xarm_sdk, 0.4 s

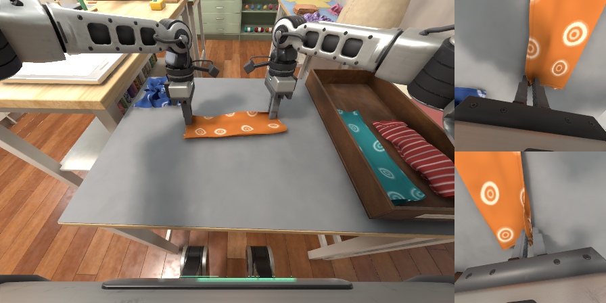R 522 -141 15, -17 1 -99, 98 6 -17, 11. L 496 119 15, -17 0 -99, -98 -5 17, 11. Base. Head 0 53. Camera 114 0 352, 61 0 -80, 0 -100 0
right.set_servo_cartesian([521.8, -140.6, 14.7, -170.3, -0.9, 93.4])
right.set_gripper_position(88)
left.set_servo_cartesian([496.4, 118.6, 14.7, 170.2, 0.7, -87.2])
left.set_gripper_position(86)
base.move(0.0, 0.0, 0.0)
head.move(0.1, 52.7)

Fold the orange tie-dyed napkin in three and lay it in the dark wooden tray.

right.set_servo_cartesian([514.3, -141.7, 11.1, -168.5, -1.1, 93.4])
right.set_gripper_position(42)
left.set_servo_cartesian([490.2, 118.2, 13.0, 169.0, 0.9, -87.7])
left.set_gripper_position(40)
